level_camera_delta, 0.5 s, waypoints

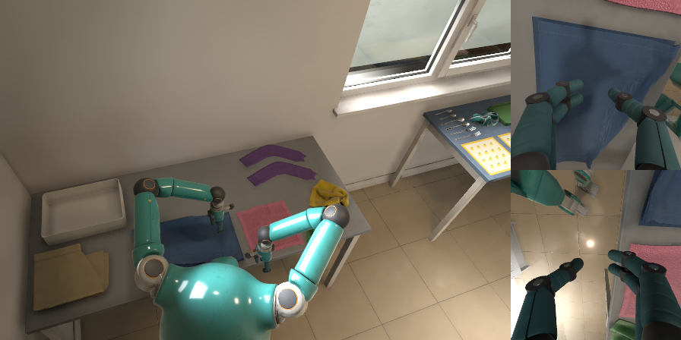R 129 1471 711, 1 100 -5, -40 5 91, 36, tips 0 -27 146, 12 25 146, -12 26 147. L -83 1472 899, -1 100 -5, 40 -4 -92, 36, tips 0 27 145, 12 -26 147, -12 -26 146. Base. Camera 1567, 5 76 65, 100 -7 0

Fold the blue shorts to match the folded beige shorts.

R464497540506430504501t500500500i500500500m500500500 L513496544508430503501t500500500i500500499m500500501 B500500500
